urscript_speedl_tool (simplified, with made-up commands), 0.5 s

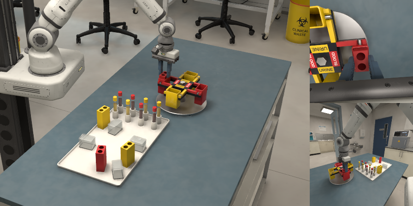R 72 969 1812, 0 100 0, -88 0 48, 28. Base. Camera 1093, 2 53 85, 100 -3 0

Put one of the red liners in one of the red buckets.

speedl(in_tool([0.000, -0.001, 0.003, 0.00, 0.00, 0.00]), a=5)
rq_move(155)
set_base([0.000, 0.000, 0.000])
